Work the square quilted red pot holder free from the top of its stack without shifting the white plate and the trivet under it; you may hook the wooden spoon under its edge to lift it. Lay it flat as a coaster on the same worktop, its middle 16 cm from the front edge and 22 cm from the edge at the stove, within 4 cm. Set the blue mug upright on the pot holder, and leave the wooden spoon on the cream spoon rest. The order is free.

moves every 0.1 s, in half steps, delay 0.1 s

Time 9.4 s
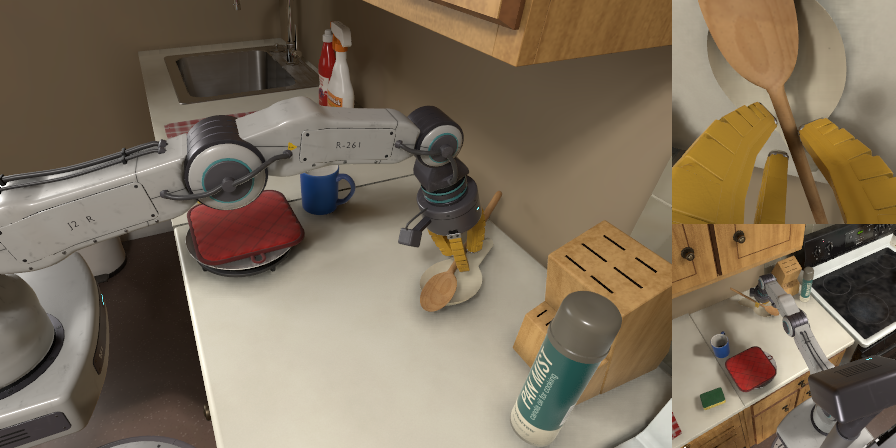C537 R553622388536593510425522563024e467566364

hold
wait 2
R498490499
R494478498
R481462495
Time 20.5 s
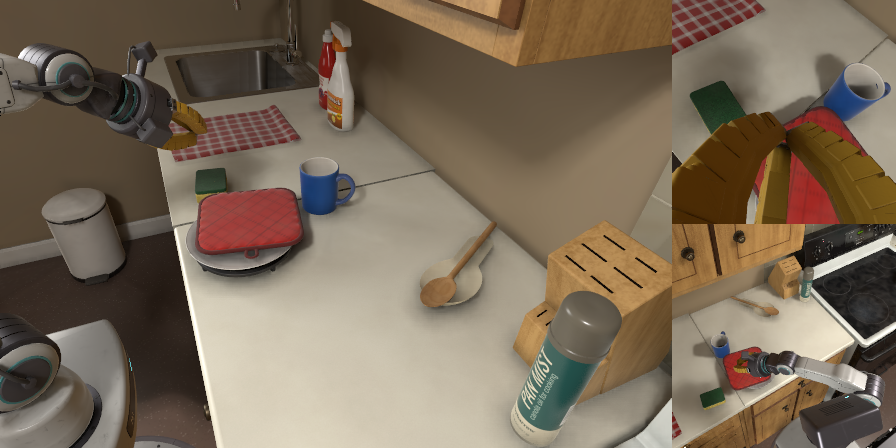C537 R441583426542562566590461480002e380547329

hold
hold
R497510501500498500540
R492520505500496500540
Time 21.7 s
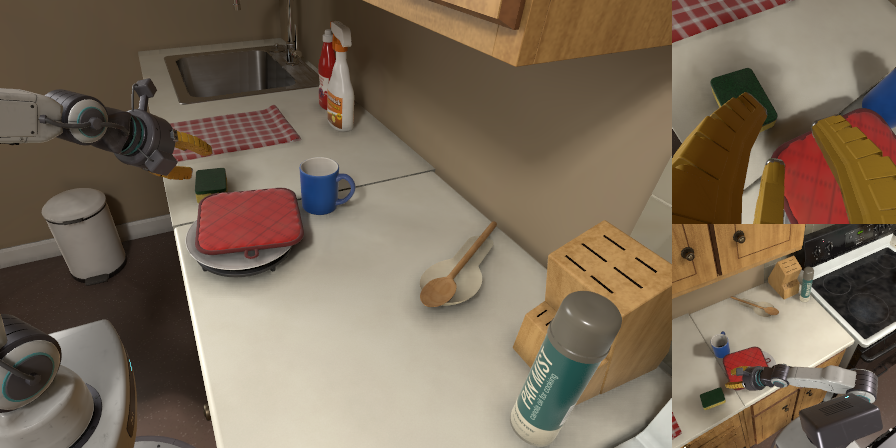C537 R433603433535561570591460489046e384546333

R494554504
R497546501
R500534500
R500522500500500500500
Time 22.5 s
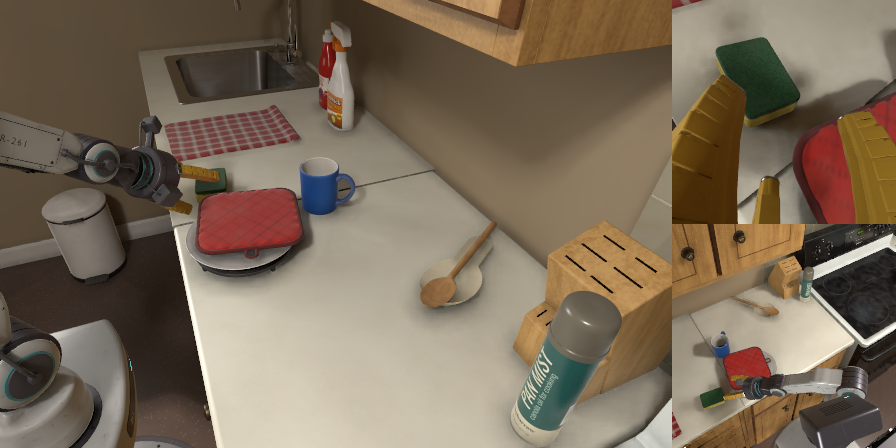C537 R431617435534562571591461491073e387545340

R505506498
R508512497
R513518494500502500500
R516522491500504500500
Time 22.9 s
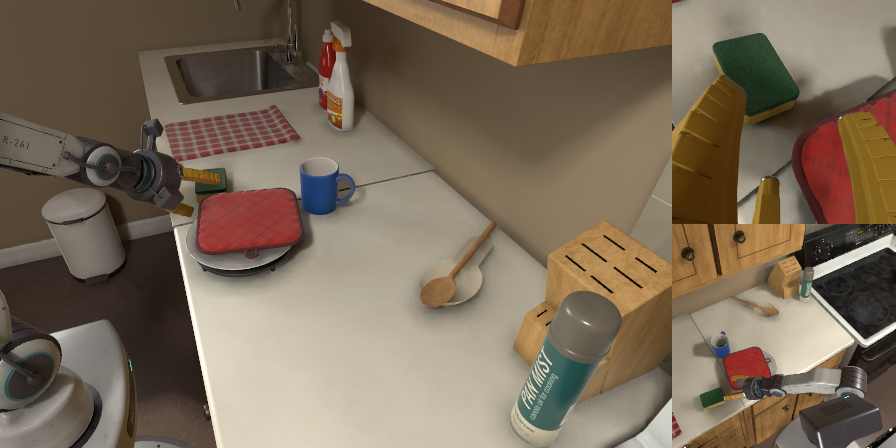C537 R432619434534562571591460491073e387545340

R522518487500506500500
R527510487502508501500
R527504487502508501500
R524502488500506500500
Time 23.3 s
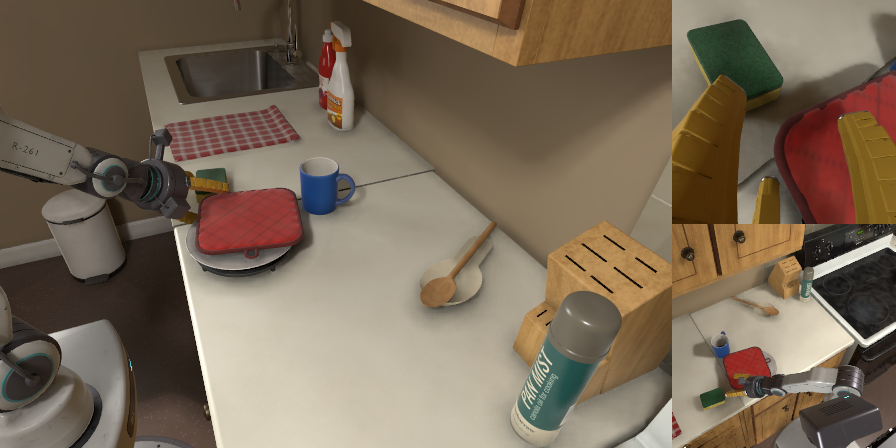C537 R436622432538561569591461486073e388545343

R519500490500504500500
R514498492500504500500
hold
R505500498
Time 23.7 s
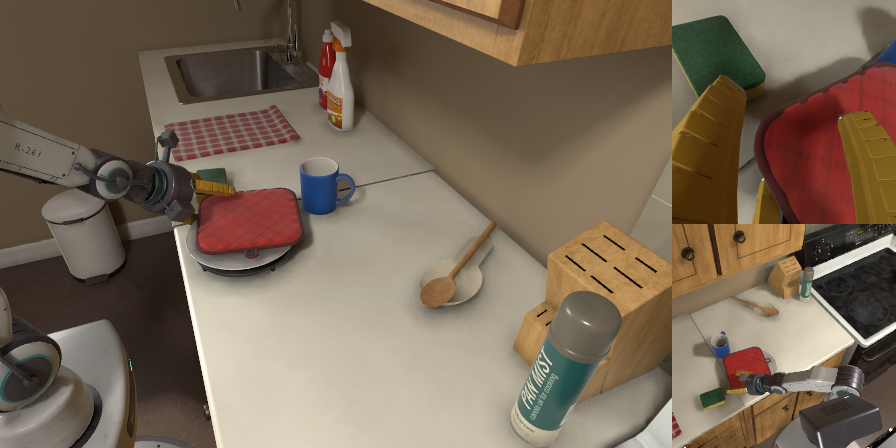C537 R439622431540561568590461483073e389545343

R503500499500500500460
R503500499500500500460
R503500499500500500460
hold
R503500499500500500460
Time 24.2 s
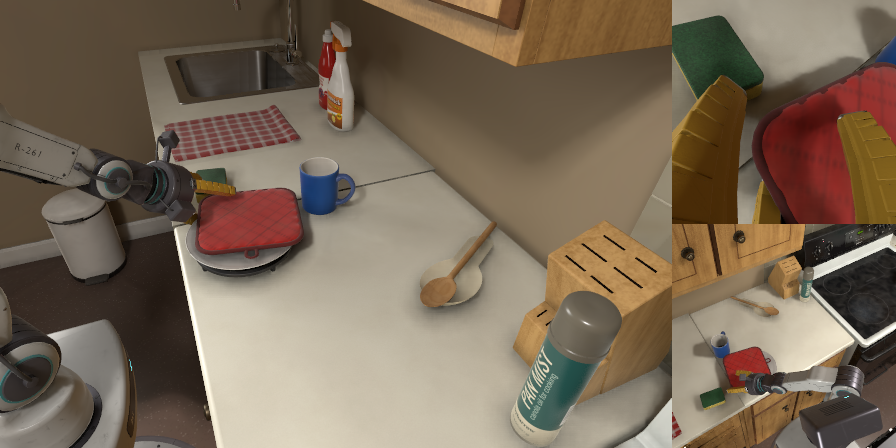C537 R440622431540561568590460483070e389545343

R503500499500500500460
R501500498500500500465
hold
hold
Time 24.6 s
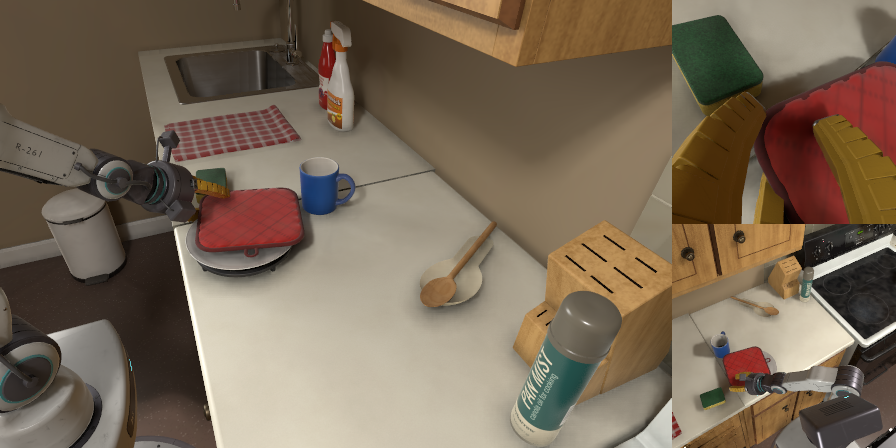C537 R440622431540561568590460483038e389545343

hold
hold
hold
hold
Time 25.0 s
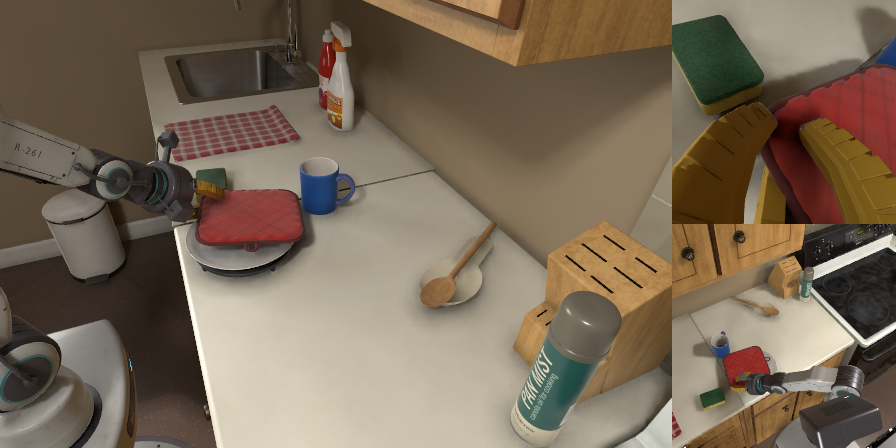C537 R440622430540561568590460483022e388545343

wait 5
R500492500500500500497
R500480500500500500490
R500464500
R502452501
R504444501
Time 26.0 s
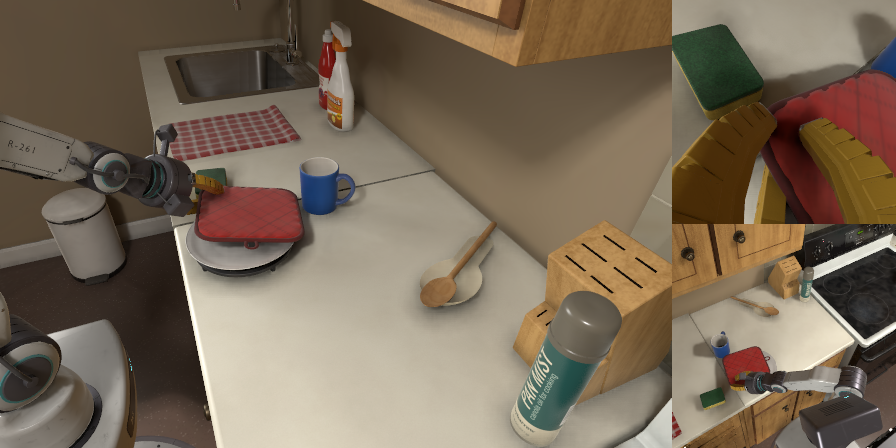C537 R439617431540561568590460483021e386545339

R506440500500500500481
R510436502500502500500
R514430501
R520422503500504500500
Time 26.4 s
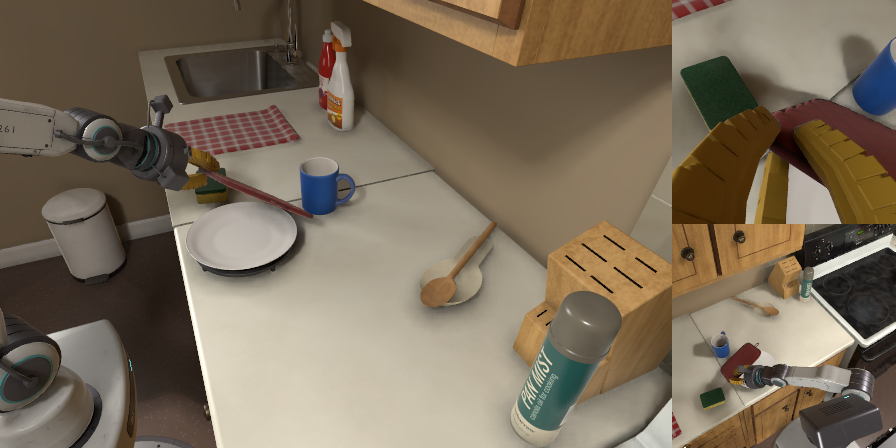C537 R440603431540562568590461482013e384546335

R526416504500506500500
R531418503500506500500
R529426503500506500500
R523444502
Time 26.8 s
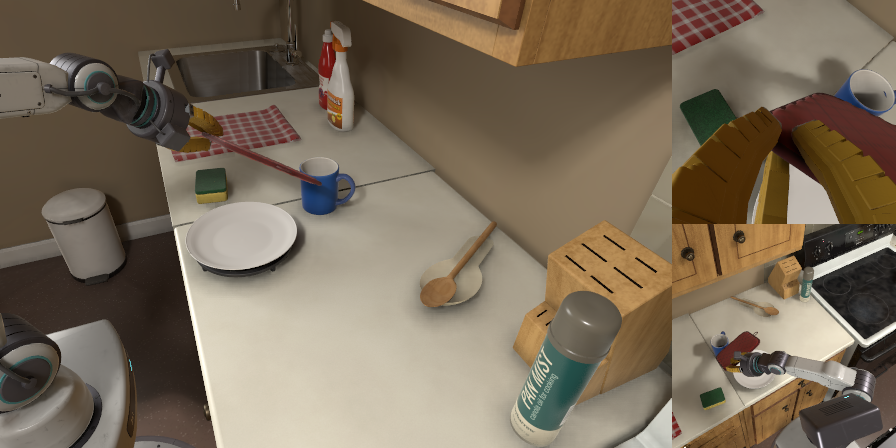C537 R445587432542562566590461480011e384546336

R517464500
R511484500
R507496498
hold
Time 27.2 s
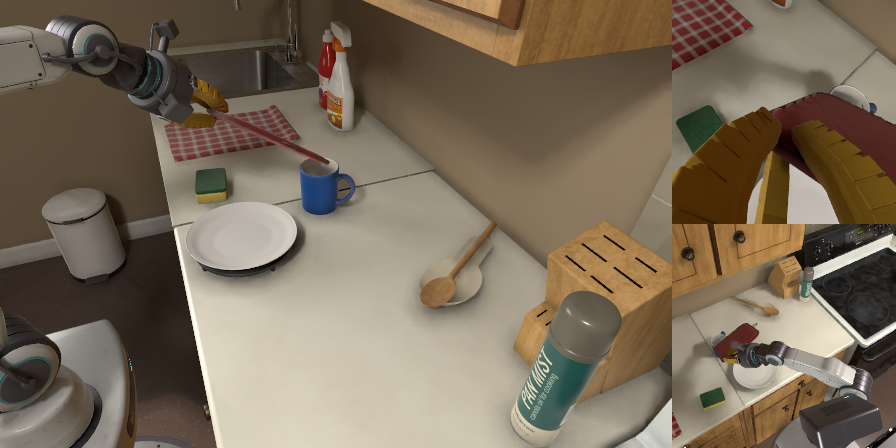C537 R448578433543562565589461478011e385545338

R503500497500500500500
R504500495
R517498485500506500500
R533498470502512501500
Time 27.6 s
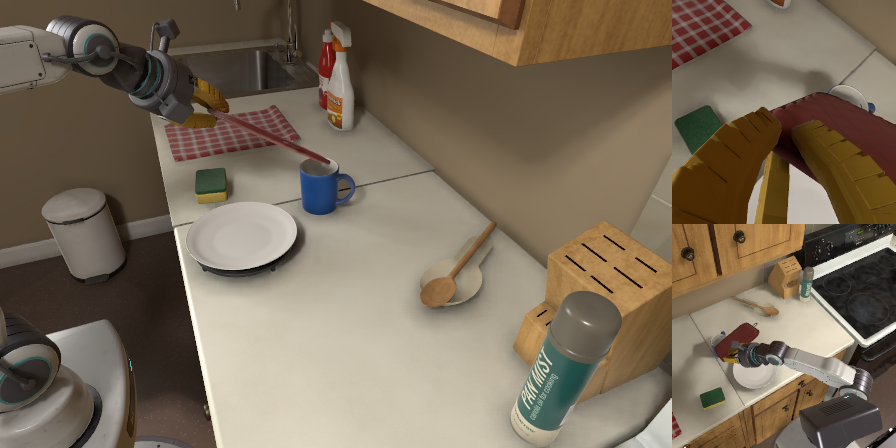C537 R448579432544562565589460477011e385545337

R558500445501520498500
R581500424501528498500
R593500409501534498500
R598500401501536498500
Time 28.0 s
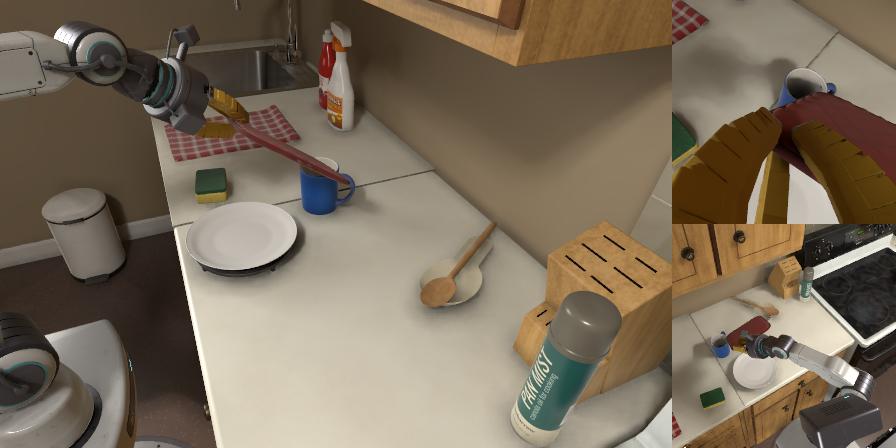C537 R463578418556561556583461460011e383546337

R597502394501536498500
R594504391499536497500
R589504386499536497500
R586504383501536498500
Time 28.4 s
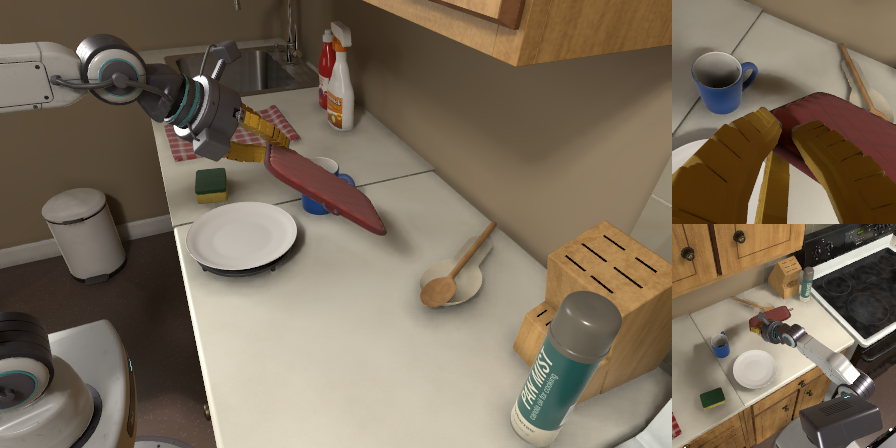C537 R482579396569560540569460440011e382546339

R579508378501536498500
R570516379499534497500
R551542391499530497500
R527570408499524497500
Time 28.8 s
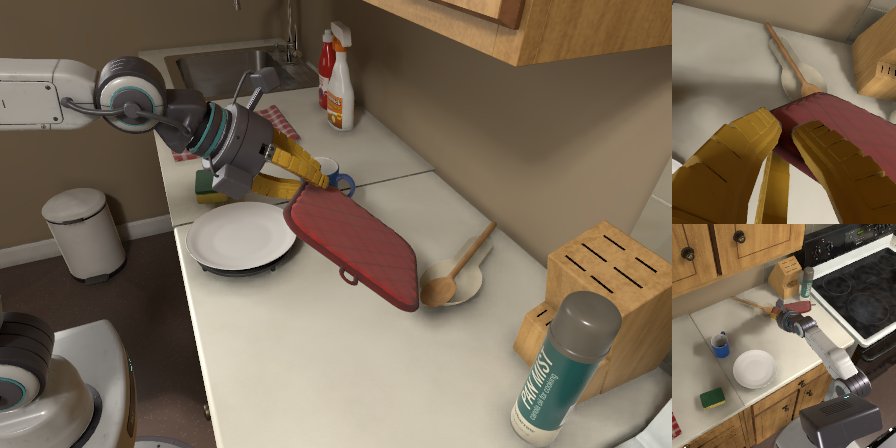C537 R495584373578559523552460425011e385545341

R500590438498514499500
R480600464500506500500
R471600480500504500500
R473594487500502500511
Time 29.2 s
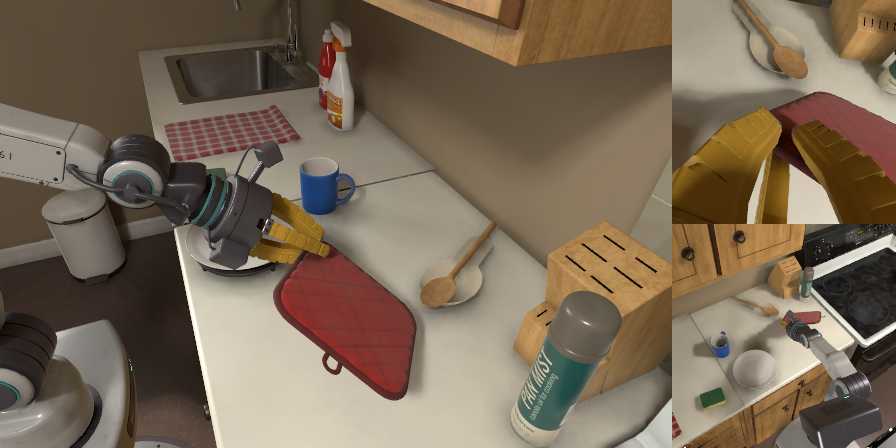C537 R493602365579558517547460421011e383545341

R479582492499500502500
R487570495
R493560497
R496552499
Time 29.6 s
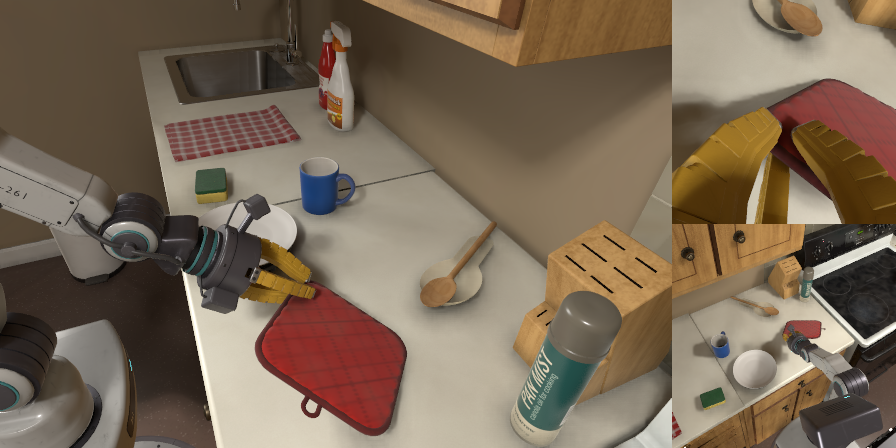C537 R489619364579558517547460421015e386545342

R499538497
R499524497
R501512498
hold
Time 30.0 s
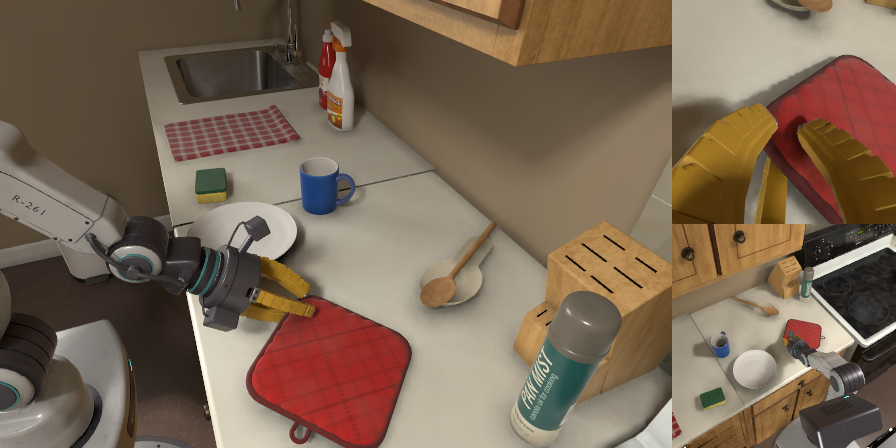C537 R488626363579559517547460421020e392545343

hold
hold
R500500500500500500515
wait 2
R503500499
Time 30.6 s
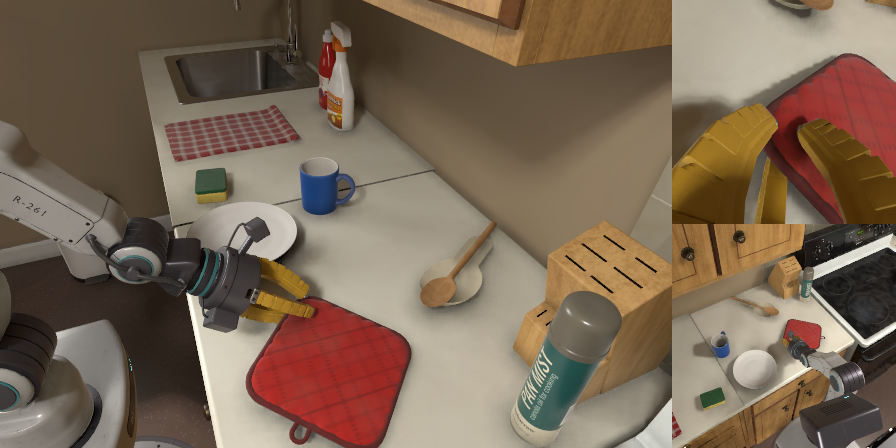C537 R488626363579559517547460421020e392545343

hold
hold
hold
hold
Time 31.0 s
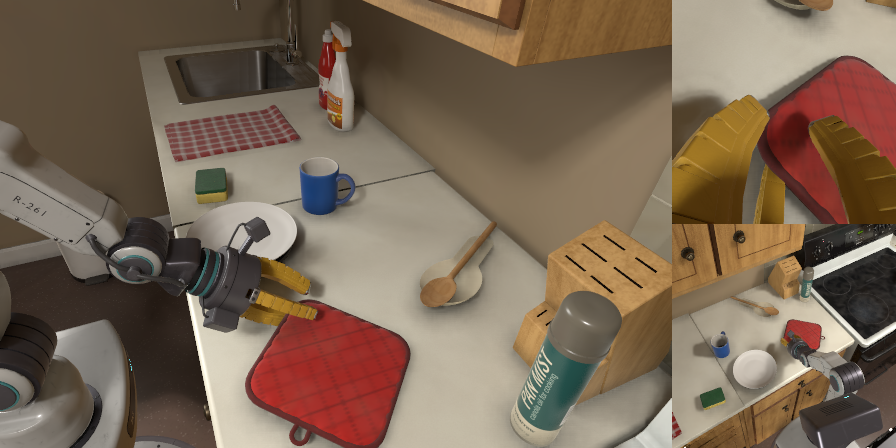C537 R488626363579559517547460421037e392545343

hold
R497500507500498500500
R492500516500494500500
R482496530500490500500
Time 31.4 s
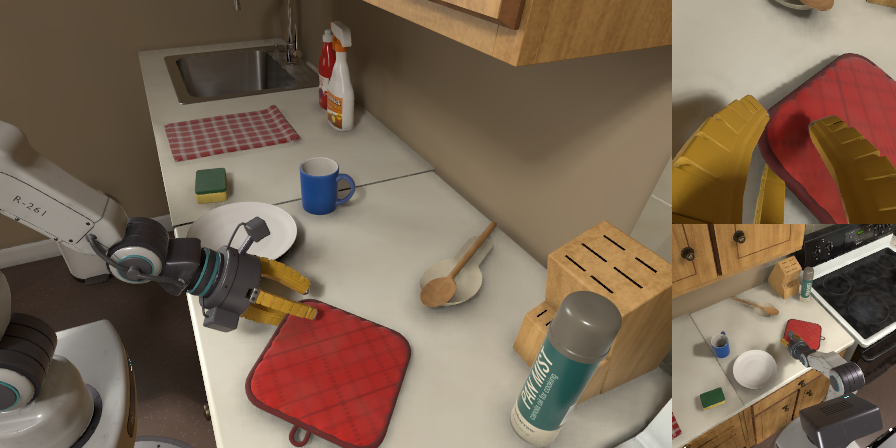C537 R488626364579559517547460422037e392545343

R477488543499486502540
R485462550494482504540
R498436555488478508540
R505428571482472514540
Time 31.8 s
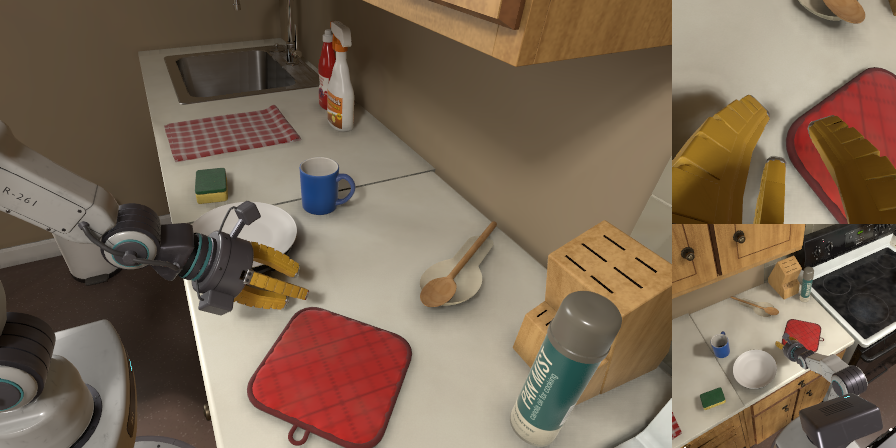C537 R484622372576560524555458428037e387545342

R508434589476464518540
R512446601473460520540
R512454608474460518540
R511466616474458518540
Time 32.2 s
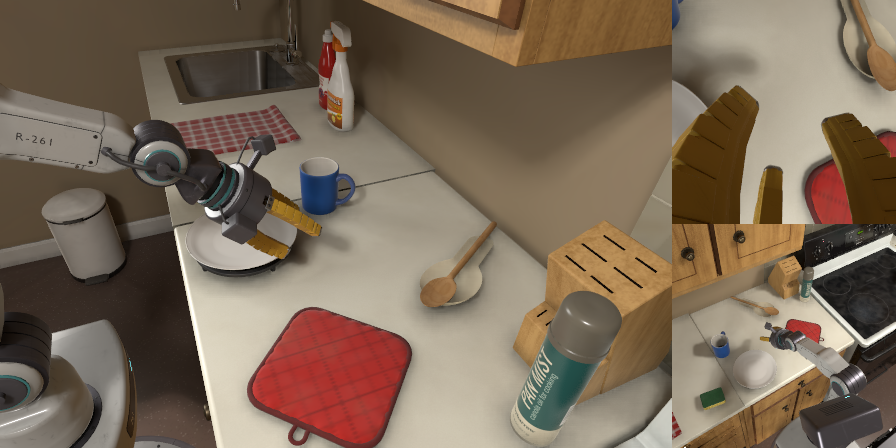C537 R486607389561573530576456452059e391545343

R511478622475458516533
R511490620477462515500
R511498616480466514500
R508504602483470511500
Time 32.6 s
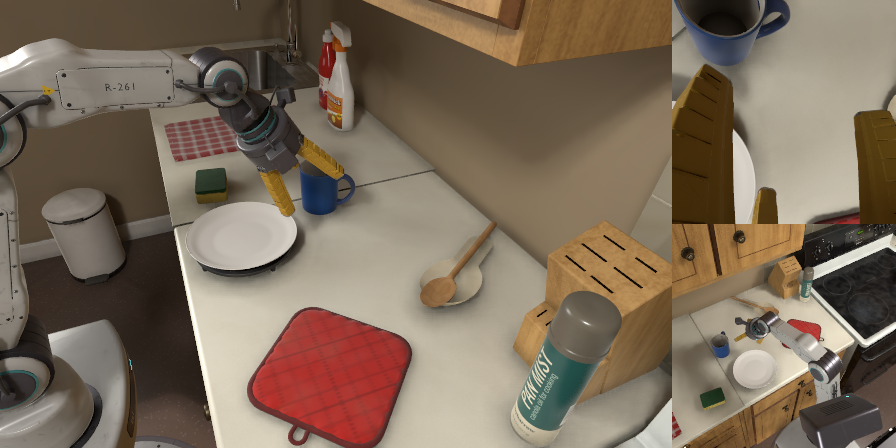C537 R489602414542586530591461486093e409549357

R507506582486476508500
R507502571489480506500
R506502567490480505500
R507504554492484503500
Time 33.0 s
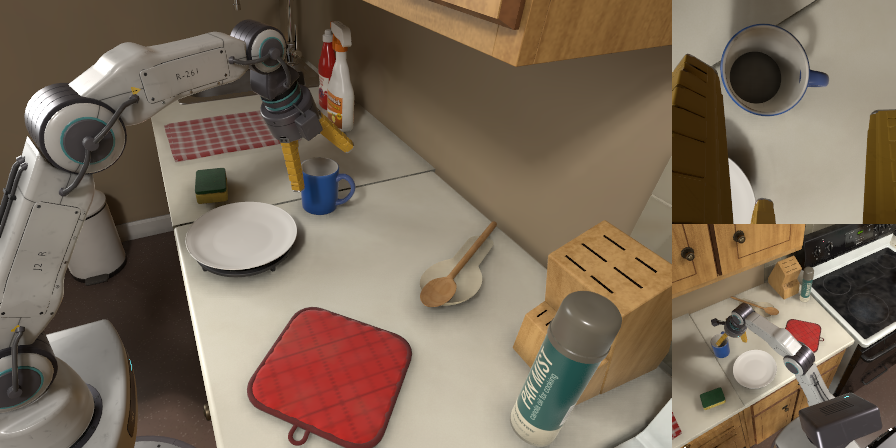C537 R491602433530592526594467508101e424561374

R505502543494488504500
R501500524497494503500
R501502509
hold
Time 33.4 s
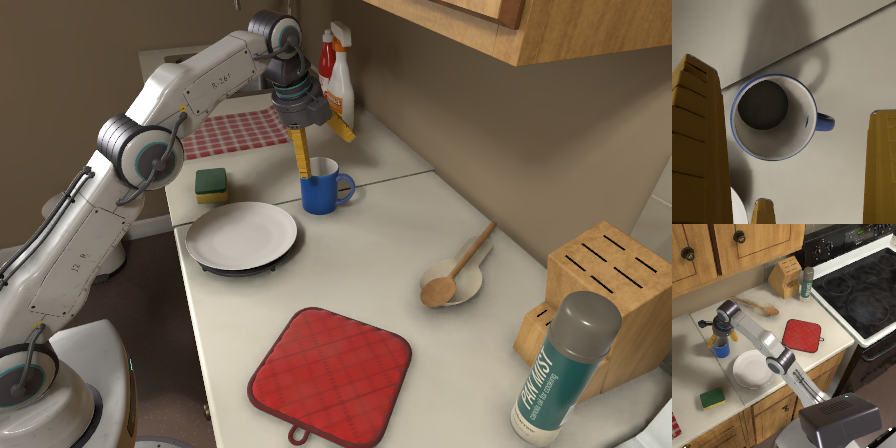C537 R492603443524594523594471519101e434574386

hold
hold
hold
R499496497
hold
